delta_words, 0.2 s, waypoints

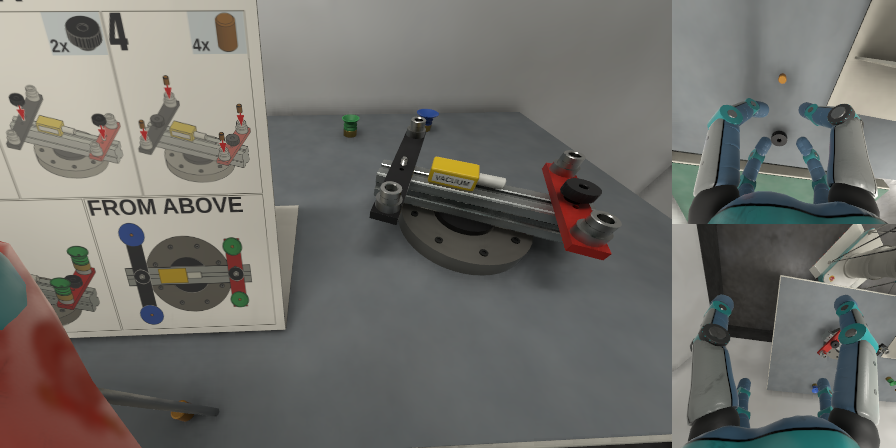R 489 -102 90, 0 100 0, -83 0 56, 126, tips 0 -73 123, 72 0 123, 0 72 123, -72 0 123. L -481 172 348, 0 100 1, 85 0 -52, 48, tips 0 30 123, 31 0 123, 0 -31 123, -30 0 123. Base. Head 34 46. Camera 257, 0 72 70, 100 0 0

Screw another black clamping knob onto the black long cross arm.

R right 0 tipaway 0r500500500 L left 52 down 6 near 11 ccw 9t500500500i500500500m500500500r500500500 E500500
